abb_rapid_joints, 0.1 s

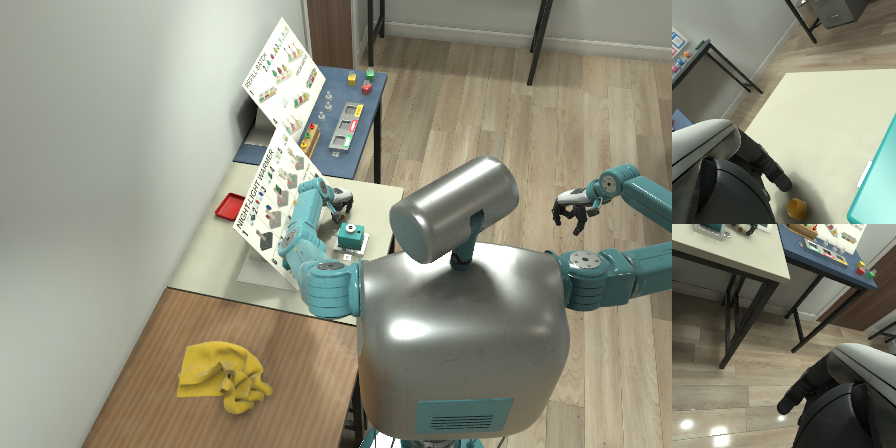R joints 76 84 -83 111 92 -56 -8, 390 -376 191, -21 -6 -98, 81 56 -21, 25, tips 15 19 124, 15 75 126, 6 43 74. L joints 53 19 -42 39 68 -47 -42, 614 229 16, -1 0 -100, -78 62 1, 23, tips 15 -20 124, 15 -73 126, 6 -43 74. Torso joints 415. Base. Camera -577 187 1419, 64 3 -77, -1 -100 -6
T_ROB_R: MoveAbsJ [75.6,83.9,-83.3,111.2,91.8,-56.2,-8.0], vmax, fine, tool0;
T_ROB_R: g_MoveTo 24.5;
T_ROB_R: Set_thumb [14.6,19.3,124.1];
T_ROB_R: Set_index [15.1,74.7,125.5];
T_ROB_R: Set_middle [5.8,43.1,74.2];
T_ROB_L: MoveAbsJ [52.8,19.5,-42.3,38.5,68.1,-47.5,-42.4], vmax, fine, tool0;
T_ROB_L: g_MoveTo 23.3;
T_ROB_L: Set_thumb [14.8,-19.9,124.3];
T_ROB_L: Set_index [15.4,-73.1,125.5];
T_ROB_L: Set_middle [6.4,-43.4,74.1];
Set_torso [415.0];
Set_base [0.0,0.0,0.0];

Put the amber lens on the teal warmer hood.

T_ROB_R: g_MoveTo 24.2;
T_ROB_R: Set_thumb [14.6,19.4,124.1];
T_ROB_R: Set_index [15.0,74.3,125.5];
T_ROB_R: Set_middle [5.7,43.4,73.8];
T_ROB_L: MoveAbsJ [52.8,19.5,-42.3,38.6,68.0,-47.5,-42.4], vmax, fine, tool0;
T_ROB_L: g_MoveTo 19.2;
T_ROB_L: Set_thumb [14.8,-24.9,124.3];
T_ROB_L: Set_index [14.4,-68.1,125.5];
T_ROB_L: Set_middle [6.3,-43.5,73.6];
Set_base [0.1,0.0,0.0];
